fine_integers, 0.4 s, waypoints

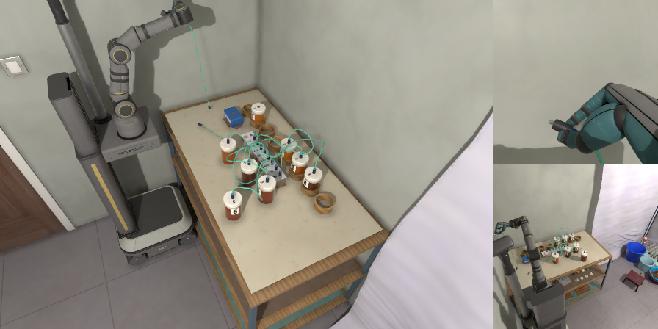R 413 191 606, -18 73 -66, 45 65 61, 4, tips 15 26 104, 13 47 106, 5 38 53. Base. Camera 58 -1353 1187, 30 61 -73, 90 -43 0
41293,19070,60570,-5090,-25280,-10633,390,1478,2598,10447,1333,4682,10639,509,3815,5265,0,0,0

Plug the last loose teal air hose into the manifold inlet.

41873,18834,59907,-5088,-25287,-10631,0,1578,3998,10047,1533,3482,10239,510,3741,5307,4,-1,0
